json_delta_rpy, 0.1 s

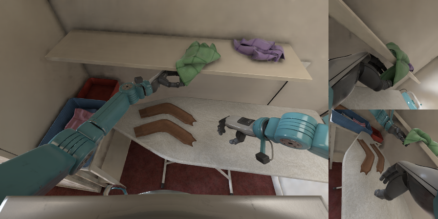R 333 -236 1022, 0 0 -100, 82 58 0, 31, tips 15 24 125, 21 70 126, 4 70 126. L 543 -76 1110, -22 -98 0, -98 22 0, 30, tips 15 -24 124, 21 -69 125, 4 -69 125. Base. Head 0 54. Camera 97 0 1527, 58 0 -81, 0 -100 0

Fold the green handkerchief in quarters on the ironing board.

{"right": {"grip": 0.33}, "left": {"grip": 0.22}}
